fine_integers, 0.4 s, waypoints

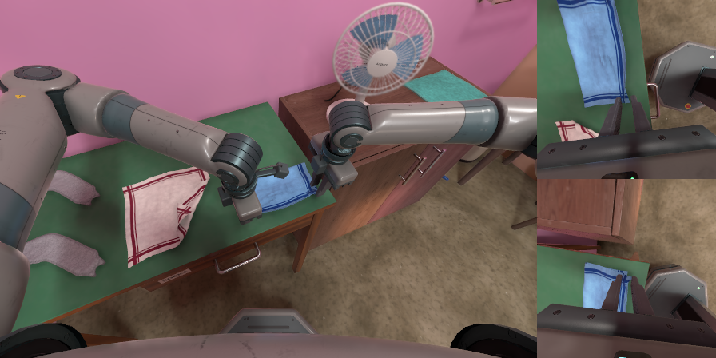R 504 -139 141, 11 5 -99, -91 -39 -13, 22. L 419 65 141, 11 5 -99, -92 -38 -12, 22. Base. Head 0 54. Camera 128 -1 710, 58 0 -82, 0 -100 0
50416,-13867,14055,-25345,16673,-1012,2201,41946,6452,14066,-25247,16890,-1026,2218,0,0,0,10,9492

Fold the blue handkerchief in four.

47843,-10212,17288,-28830,11428,-821,3002,44859,7776,17349,-21796,22191,-357,2923,-9,-7,-3,13,9489
